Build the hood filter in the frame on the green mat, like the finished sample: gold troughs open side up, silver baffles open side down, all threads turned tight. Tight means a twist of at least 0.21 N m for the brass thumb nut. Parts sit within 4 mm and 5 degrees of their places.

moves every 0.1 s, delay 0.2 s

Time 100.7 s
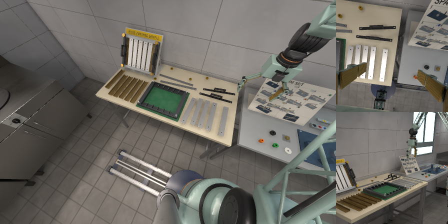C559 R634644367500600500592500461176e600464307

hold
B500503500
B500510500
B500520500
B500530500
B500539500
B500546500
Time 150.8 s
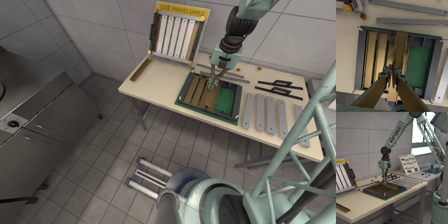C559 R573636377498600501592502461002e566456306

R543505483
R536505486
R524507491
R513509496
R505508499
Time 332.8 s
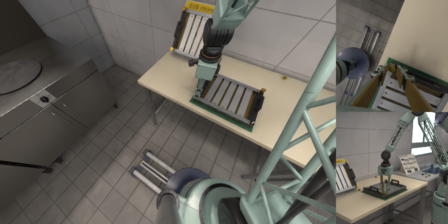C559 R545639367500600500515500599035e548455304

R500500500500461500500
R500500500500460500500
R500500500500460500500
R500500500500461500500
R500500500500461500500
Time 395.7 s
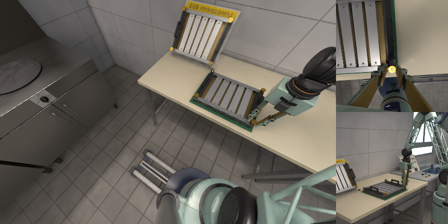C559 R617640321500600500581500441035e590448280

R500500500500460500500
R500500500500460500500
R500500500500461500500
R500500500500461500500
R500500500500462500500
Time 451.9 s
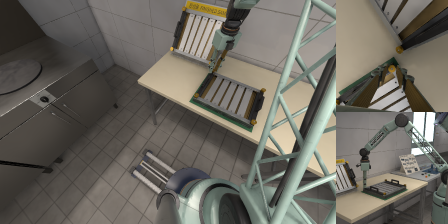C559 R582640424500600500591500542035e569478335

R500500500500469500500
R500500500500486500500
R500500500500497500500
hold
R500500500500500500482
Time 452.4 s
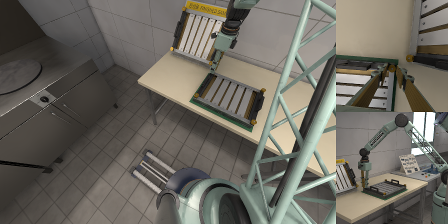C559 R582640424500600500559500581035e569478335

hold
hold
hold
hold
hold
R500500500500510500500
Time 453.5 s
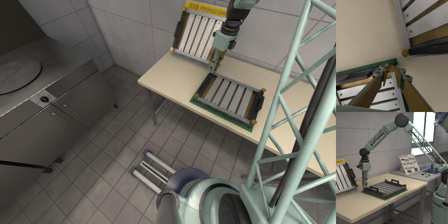C559 R582640424500600500589500545025e569478335

R500500500500540500500
R500500500500540500500
R501500500500540500500
R501500500500539500500
R501500500500539500500
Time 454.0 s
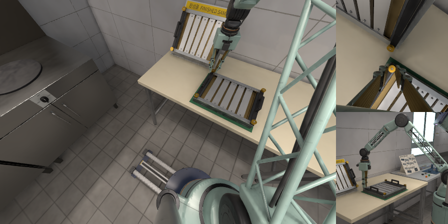C559 R582640424500600500596500471025e569478335

R501500500500540500500
R501500500500540500500
R501499500500540500500
R501499500500540500500
R501499500500540500500
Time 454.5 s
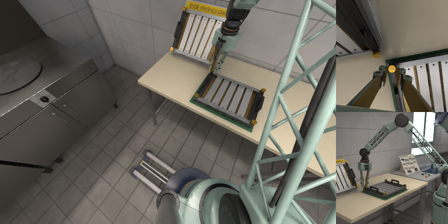C559 R582640424500600500549500413025e569478335

R502499500500539500500
R502499500500539500500
R502499500500540500500
R501499499500535500500
R501499499500527500500
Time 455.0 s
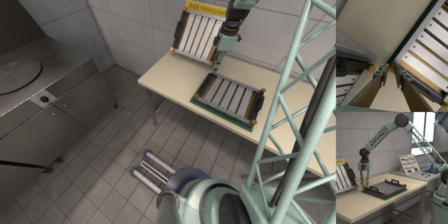C559 R582640424500600500476500403025e569478335

R502499499500522500500
R502499499500520500500
R502499499500516500500
R501499499499511499500
R501499499499508499500
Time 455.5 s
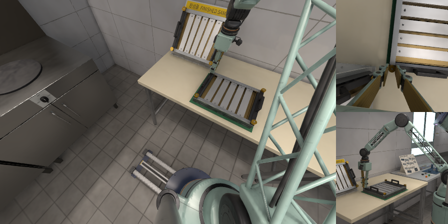C559 R582640424499600501439500421025e569478335

R501499499500507500500
R501499499500507500500
R501499499500507500500
R501499499499507500500
R501499499500507500500
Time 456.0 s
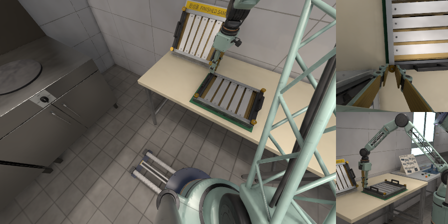C559 R582640424500600500429500430025e569478335

R501499499500508500500
R501499499500508500500
R501499499499507500500
R500500500500500500500
hold
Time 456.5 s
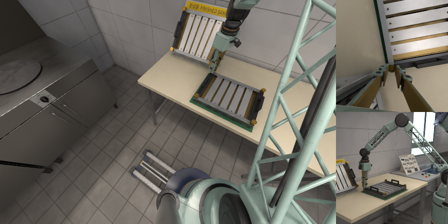C559 R582640424500600500421500439026e569478335

hold
hold
hold
R500500500500509500500
R500500500500517500500
R500500500500514500500
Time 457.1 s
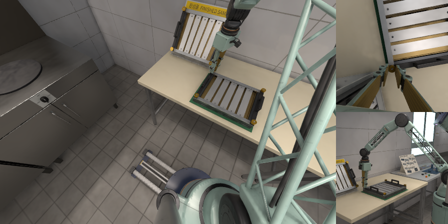C559 R582640424500600501421500438025e569478335

R500500500500499500500
hold
hold
hold
hold
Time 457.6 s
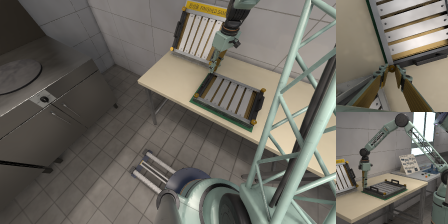C559 R582640424500600501416500446026e569478335

R500500500500500500510
R500500500500500500508
hold
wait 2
R500493499
R501484497500500500536
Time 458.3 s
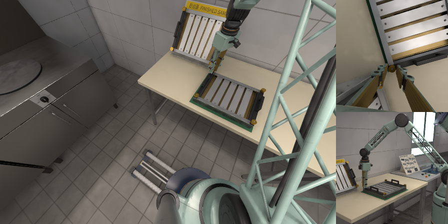C559 R582640424500600501416500446034e569478335

R503473492
R504466488
R505460485
R505458484
R505460484
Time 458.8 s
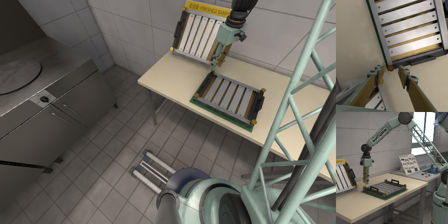C559 R583625420500600502416501446066e569469325

R505463485
R505473487
R505483489
R503492493
hold
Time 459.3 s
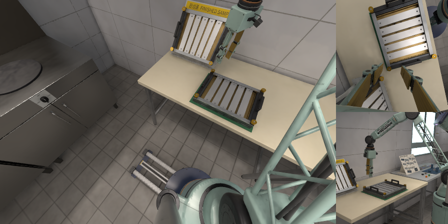C559 R586608412500600502416501446070e569460312

hold
hold
hold
hold
hold
R500501500
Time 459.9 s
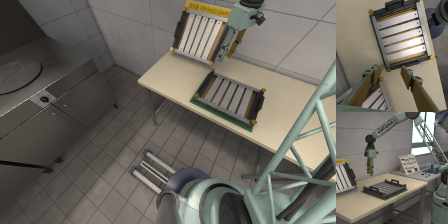C559 R586607411500600501416500446070e569460312

hold
hold
hold
hold
hold
hold
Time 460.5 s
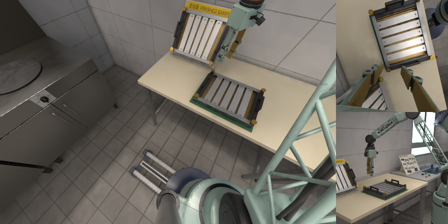C559 R586608411500600501416500446070e569460312

hold
hold
hold
hold
hold
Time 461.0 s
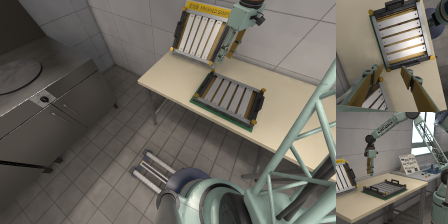C559 R586608411500600501416500446070e569460312

done
